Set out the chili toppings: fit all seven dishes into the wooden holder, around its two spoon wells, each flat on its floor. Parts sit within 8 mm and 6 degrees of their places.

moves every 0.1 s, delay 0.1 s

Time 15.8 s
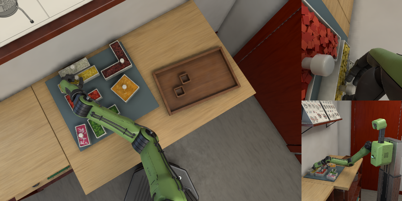C579 R414753325512564576401500516024t515527624i524565625m506567625r490540566e495734251

Rt500503500i500496500m500496500
Rt500504500i500496500m500496500
Ri500496500m500496500
Rt500499500i500496500m500496500
Ri500501500m500498500
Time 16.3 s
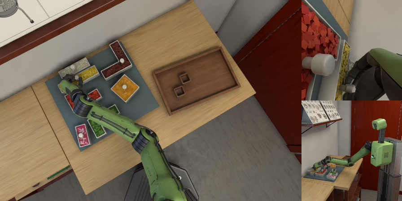C579 R414753325512564576401500516016t515530624i524560625m506561625r490540566e495734251

Rt500507498i499498499m500498499r500500499
Rt501514497i499495498m500496498r500500497
Rt501516496i499493498m500494497
Rt501511497i499494498m500495497r500500497
Rr500500497
hold
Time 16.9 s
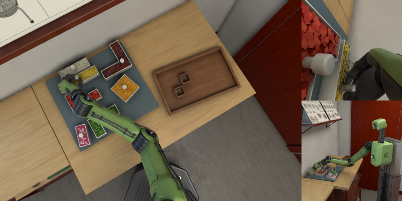C579 R414753325512564576401500516013t515532624i524559625m506560625r490540563e495734251

Rr500500497
hold
R500496500t501511497i499494498m500494498r500501497e500497500
R500490499t501512497r500501497e500491500
R500482499t500513496i499493498e500484500
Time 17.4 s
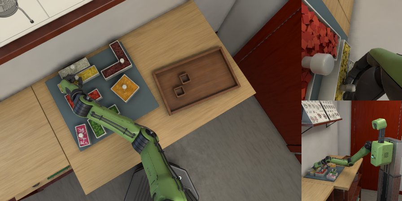C579 R414752325512564575401500516013t516531624i524559625m506560625r490541558e495733251

R500477499t500515495i498492497m499493497r500501498e499479500
R500472499t500516495e499477501
R500471500r500502499e499477501
R500474500e499477501
R500476500e500478500
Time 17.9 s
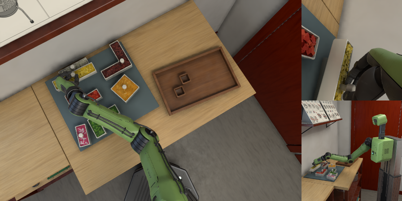C579 R414738325512564576401500516013t516532624i523559625m506560625r490543556e494720252

R500477499e500478500
R501477499e500478500
R501476499e500478500
R501476499e500478500
R500476500e499478500
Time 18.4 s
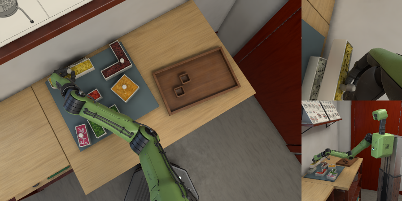C579 R414727325512564576401500516013t516532624i523559625m506560625r490543556e494711252

R500477500e499478500
R500476499e499478500
R500477499e500478500
R500480499e500478499
R500485499e501481499
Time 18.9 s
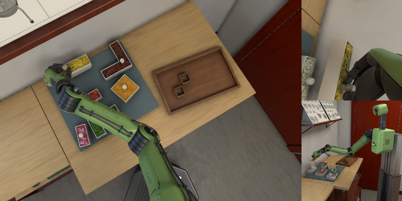C579 R414715325512564576401500516013t516532624i523559625m506560625r490543556e494699252

R501491499t499515495e501489499
hold
R500499500
hold
hold
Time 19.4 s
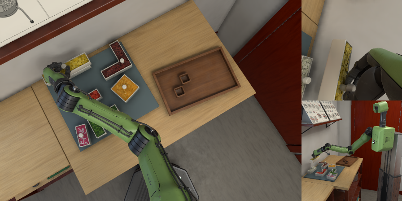C579 R414713325512564576401500516013t515532624i523559625m506560625r490543556e495694251

R502499498
R510505495
R520513491
R532521486500500501500
R541525482
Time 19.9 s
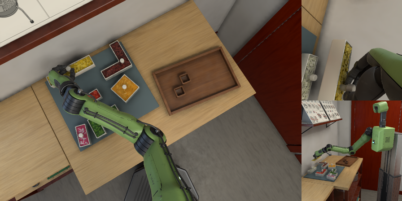C579 R419717322512564576401499516013t515532624i523559625m506560625r490543556e500696251

R548527480501498501500
R550525480501496501500
R554522481502491501500
R554517483501486501500
R545509490501480500500
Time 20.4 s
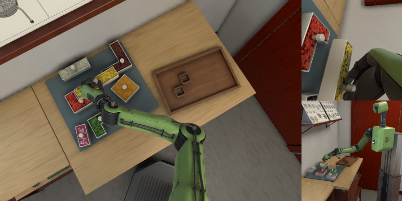C579 R445730313503563578400497506013t515532624i523559625m506560625r490543556e533695253

R531503497499475499500
R520501503498474498500
R514500508498475498500
R512499512499476498500
R515499512499476499500
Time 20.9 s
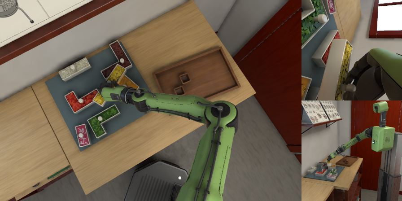C579 R457732313471564571407499463013t515532624i523559625m506560625r490543556e553665266

R520499510499477499500
R523497508499479499500
R523497505499482500500
R521497503498486500500
R513497501499492500500
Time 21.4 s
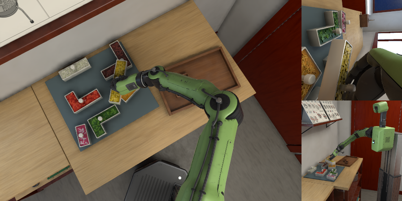C579 R468731317446566552429498430013t515532624i523559625m506560625r490543556e551652271

Rt499515495i499492498m500494498
hold
hold
hold
B500500499
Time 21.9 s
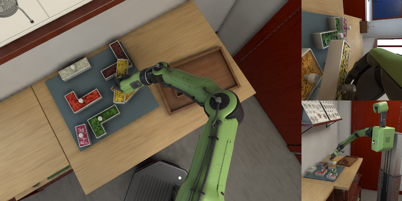C579 R469731317445566551431498428013t515532624i524559625m506560625r490543556e551652272

B500500493
B501500482
B501500468
R501500500 B500500455
R502500500 B500500445
